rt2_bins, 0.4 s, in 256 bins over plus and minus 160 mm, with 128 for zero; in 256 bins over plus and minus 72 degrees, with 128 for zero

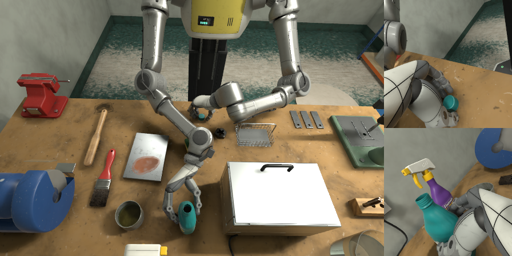R 866 -110 83, 84 28 -47, 31 -95 0, 48, tips 13 18 134, 25 82 135, 6 82 135, -11 83 131. L 428 -49 19, 0 0 -100, 50 86 0, 38, tips 14 -22 134, 25 -77 136, 6 -75 135, -11 -76 131. Camera 1007 -113 721, -58 2 -81, -1 100 3

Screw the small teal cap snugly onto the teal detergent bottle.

0 128 128 128 128 128 128 186 131 159 119 126 108 124 128 120 125 128 125 128 128 128 128 128 128 128 196 129 125 128 128 135 128 128 133 128 128 133 128
